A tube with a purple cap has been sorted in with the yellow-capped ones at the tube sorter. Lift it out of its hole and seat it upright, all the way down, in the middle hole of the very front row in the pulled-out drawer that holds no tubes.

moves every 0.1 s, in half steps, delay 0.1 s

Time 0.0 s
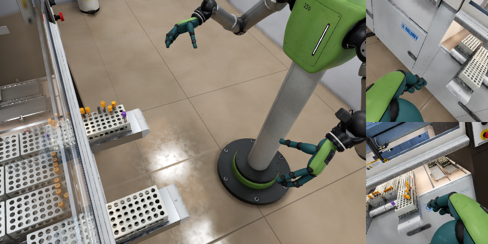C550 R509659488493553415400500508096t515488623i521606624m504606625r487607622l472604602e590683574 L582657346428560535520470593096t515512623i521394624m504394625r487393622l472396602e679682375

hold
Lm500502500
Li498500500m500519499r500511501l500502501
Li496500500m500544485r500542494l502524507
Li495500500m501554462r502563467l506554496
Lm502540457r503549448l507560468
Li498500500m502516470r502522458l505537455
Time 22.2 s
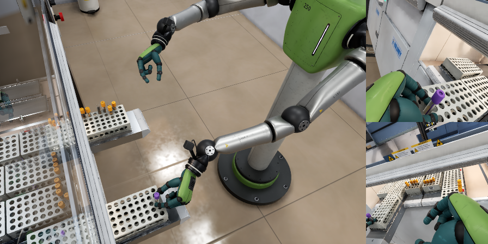C550 R482661433527556421405500467016t515525624i515569626m506543574r490540566l478539560e541646547 L493697330414548483480498598008t516469625i516437626m506456569r490459561l478460555e607665392

Li500497500m500501503r500500502l501501502
Lt500501500m500500502r500500502
Lm500499502r500500502l500500501
L503500502l500500501
L508496502
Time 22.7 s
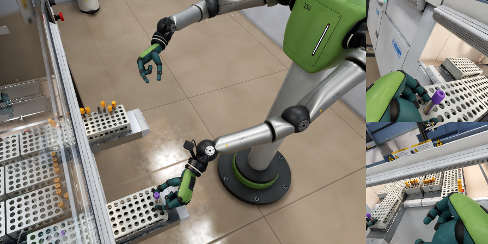C550 R482661433527556421405500467016t515525624i515569626m506543574r490540566l478539560e541646547 L493697330414548483480498598018t515476624i515430625m507457573r490460565l479461559e607665392

L518492502
L527486502
L538480507
L546468509e553538486
L551456508e555534483
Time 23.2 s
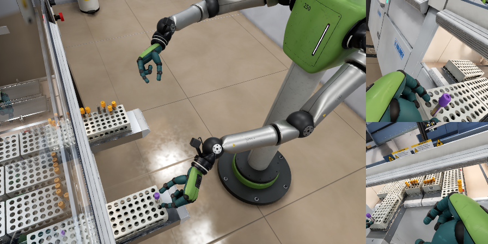C550 R482661433527555421406500467016t515525624i515569626m506543574r490540566l478539560e541646547 L499694331414548484480498598018t515476624i515430625m507456574r490460566l479461559e615672391

L556444509e553528483
L549442509500498500500e544520485
L540448508
L528458503
L518472502
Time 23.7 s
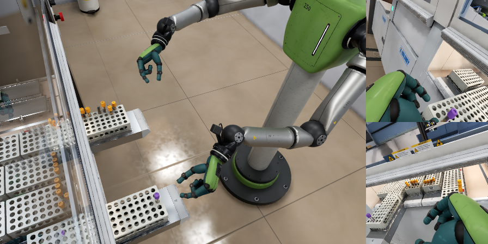C550 R482661433527555421406500467016t515525624i515569626m506543574r490540566l478539560e541646547 L512680334414549483479498598018t515476624i515430625m507456574r490460566l479461559e628679387

L509486501
L503494499
hold
hold
hold
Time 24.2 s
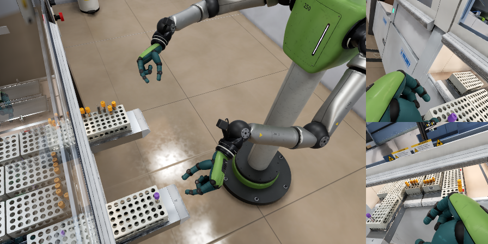C550 R482661433527555421405500467016t515525624i515569626m506543574r490540566l478539560e541646547 L515676334414549483479498598018t515476624i515430625m507456574r490460566l479461559e629679386

hold
hold
hold
hold
hold
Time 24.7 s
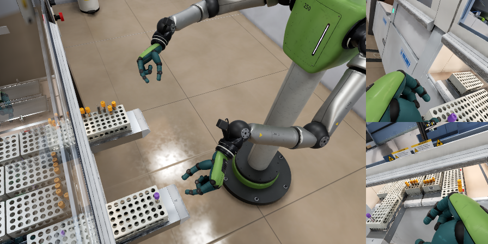C550 R482661433527556421405500467016t515525624i515569626m506543574r490540566l478539560e541646547 L515676334414549483479498598018t515476624i515430625m507456574r490460566l479461559e629679386

done
